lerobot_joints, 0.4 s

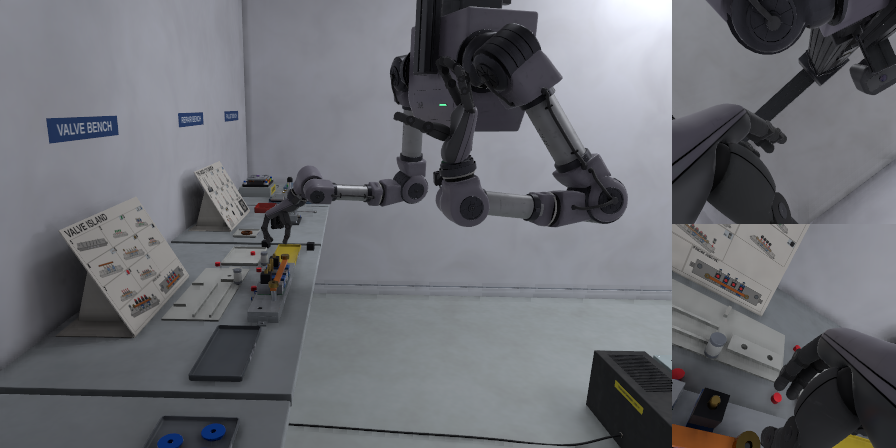R joints -12 11 107 -12 -65 41, 409 -378 132, 2 0 -100, 84 -55 1, 37, tips 15 21 124, 23 73 126, 5 72 126, -11 40 66, -27 37 59. L joints -40 11 137 7 69 5, 244 278 573, 76 -18 62, 61 -13 -78, 96, tips 15 12 123, 26 -105 124, 5 -106 125, -16 -106 122, -40 -102 103. Torso joints 668. Base. Camera 627 1081 545, -26 -93 -24, -96 27 1
{"right_j1.pos": -12.0, "right_j2.pos": 11.0, "right_j3.pos": 107.3, "right_j4.pos": -12.2, "right_j5.pos": -64.8, "right_j6.pos": 40.9, "right_grip.pos": 38, "right_thumb_x.pos": 14.6, "right_thumb_y.pos": 20.7, "right_thumb_z.pos": 124.3, "right_index_x.pos": 22.8, "right_index_y.pos": 72.7, "right_index_z.pos": 125.7, "right_middle_x.pos": 5.0, "right_middle_y.pos": 72.3, "right_middle_z.pos": 125.5, "right_ring_x.pos": -11.3, "right_ring_y.pos": 39.7, "right_ring_z.pos": 65.6, "right_little_x.pos": -27.0, "right_little_y.pos": 37.2, "right_little_z.pos": 59.1, "left_j1.pos": -40.1, "left_j2.pos": 11.5, "left_j3.pos": 137.4, "left_j4.pos": 7.4, "left_j5.pos": 68.9, "left_j6.pos": 4.5, "left_grip.pos": 100, "left_thumb_x.pos": 15.0, "left_thumb_y.pos": 12.0, "left_thumb_z.pos": 123.1, "left_index_x.pos": 25.9, "left_index_y.pos": -105.5, "left_index_z.pos": 124.4, "left_middle_x.pos": 5.0, "left_middle_y.pos": -106.2, "left_middle_z.pos": 125.3, "left_ring_x.pos": -16.1, "left_ring_y.pos": -106.3, "left_ring_z.pos": 121.7, "left_little_x.pos": -39.7, "left_little_y.pos": -102.1, "left_little_z.pos": 103.2, "t1.pos": 668.2, "forward.pos": 0.0, "left.pos": 0.0, "turn_left.pos": 0.0}

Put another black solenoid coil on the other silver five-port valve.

{"right_j1.pos": -13.0, "right_j2.pos": 17.5, "right_j3.pos": 105.1, "right_j4.pos": -14.4, "right_j5.pos": -70.2, "right_j6.pos": 59.8, "right_grip.pos": 39, "right_thumb_x.pos": 14.7, "right_thumb_y.pos": 20.8, "right_thumb_z.pos": 124.3, "right_index_x.pos": 22.5, "right_index_y.pos": 73.0, "right_index_z.pos": 125.7, "right_middle_x.pos": 5.0, "right_middle_y.pos": 72.2, "right_middle_z.pos": 125.5, "right_ring_x.pos": -11.5, "right_ring_y.pos": 39.9, "right_ring_z.pos": 64.9, "right_little_x.pos": -27.3, "right_little_y.pos": 37.1, "right_little_z.pos": 58.3, "left_j1.pos": -40.1, "left_j2.pos": 11.3, "left_j3.pos": 137.4, "left_j4.pos": 7.3, "left_j5.pos": 68.8, "left_j6.pos": 4.7, "left_grip.pos": 100, "left_thumb_x.pos": 15.0, "left_thumb_y.pos": 11.9, "left_thumb_z.pos": 123.1, "left_index_x.pos": 25.9, "left_index_y.pos": -105.4, "left_index_z.pos": 124.4, "left_middle_x.pos": 5.0, "left_middle_y.pos": -106.2, "left_middle_z.pos": 125.3, "left_ring_x.pos": -16.1, "left_ring_y.pos": -106.3, "left_ring_z.pos": 121.7, "left_little_x.pos": -39.7, "left_little_y.pos": -102.0, "left_little_z.pos": 103.2, "t1.pos": 668.2, "forward.pos": 0.0, "left.pos": 0.0, "turn_left.pos": 0.0}
